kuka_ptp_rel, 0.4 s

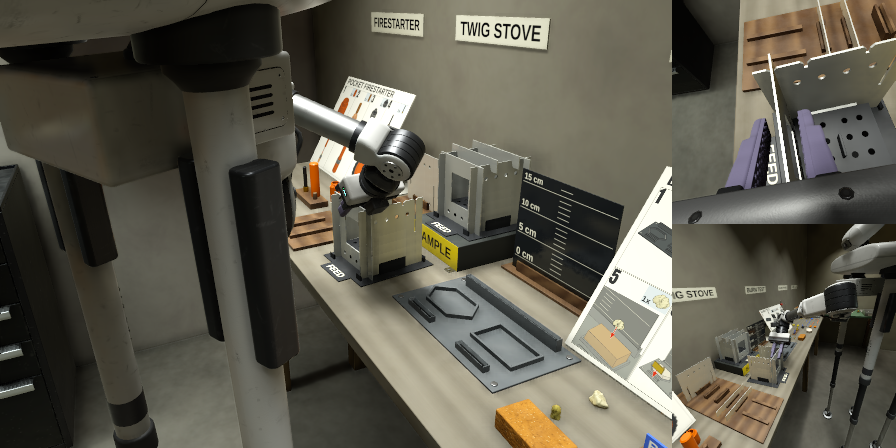R joints -66 109 102 138 118 106 -139, 623 157 128, 28 70 -65, 93 -37 0, 26. Torso joints 655. Base. Camera -136 -484 520, 68 62 -39, 65 -75 -4

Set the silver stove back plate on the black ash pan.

PTP_REL {A1 -0.29, A2 0.37, A3 -0.84, A4 0.05, A5 -0.65, A6 0.10, A7 0.39}
